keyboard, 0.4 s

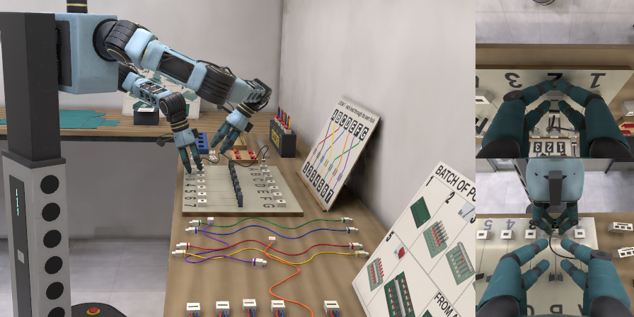R -50 397 1798, -56 82 -4, -8 0 100, 17, tips 19 -17 131, 19 16 131, -19 17 131, -19 -16 130. L -130 470 1793, 33 94 3, -8 0 100, 4, tips 18 10 131, 19 -10 131, -19 -13 132, -19 12 132. Base. Camera 509, 1 24 97, 100 -3 0

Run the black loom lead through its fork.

R> a14 f10 k1 j7
